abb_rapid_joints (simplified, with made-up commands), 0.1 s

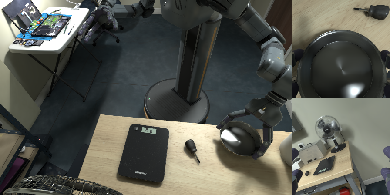R joints -18 31 8 134 -92 42 -114, 536 -85 1121, 65 76 -7, 68 -62 -40, 151, tips 22 -87 176, 22 87 176, -22 87 176, -22 -87 176. L joints -48 27 63 130 69 -78 71, 361 643 925, 55 0 -83, 0 -100 0, 136, tips 23 79 177, 22 -76 176, -22 -69 177, -22 73 176. Torso joints 635. Camera 832 707 1586, -37 -53 -77, -79 61 -3
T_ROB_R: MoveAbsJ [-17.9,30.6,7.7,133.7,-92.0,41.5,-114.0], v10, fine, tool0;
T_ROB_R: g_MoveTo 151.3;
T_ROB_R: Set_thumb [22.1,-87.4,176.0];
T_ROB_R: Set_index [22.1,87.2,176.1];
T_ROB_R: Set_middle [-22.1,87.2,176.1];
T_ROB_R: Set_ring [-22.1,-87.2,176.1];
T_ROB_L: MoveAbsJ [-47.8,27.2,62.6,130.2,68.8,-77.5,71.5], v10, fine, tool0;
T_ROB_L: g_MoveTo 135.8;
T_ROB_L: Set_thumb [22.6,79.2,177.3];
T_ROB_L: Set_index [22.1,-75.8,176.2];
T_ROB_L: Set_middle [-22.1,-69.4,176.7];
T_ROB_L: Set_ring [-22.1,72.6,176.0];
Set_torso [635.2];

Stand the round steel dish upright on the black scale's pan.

T_ROB_R: MoveAbsJ [-18.0,30.6,7.7,133.7,-92.0,41.6,-114.1], v10, fine, tool0;
T_ROB_L: MoveAbsJ [-47.3,28.4,65.5,131.4,70.6,-80.4,72.9], v200, fine, tool0;
T_ROB_L: g_MoveTo 121.3;
T_ROB_L: Set_thumb [22.2,60.7,180.5];
T_ROB_L: Set_index [22.1,-45.3,178.7];
T_ROB_L: Set_middle [-22.1,-40.8,177.5];
T_ROB_L: Set_ring [-22.1,42.1,177.8];
